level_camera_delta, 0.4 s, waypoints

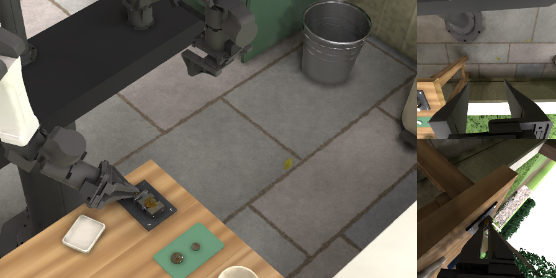R -100 1175 893, 88 45 -15, 46 -76 46, 9. L 40 1073 1188, 3 100 -1, 66 -1 75, 75. Camera 1195, 4 75 66, 100 -5 0

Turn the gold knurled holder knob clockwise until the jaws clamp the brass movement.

R500500500514500485515 L500500500500500500500
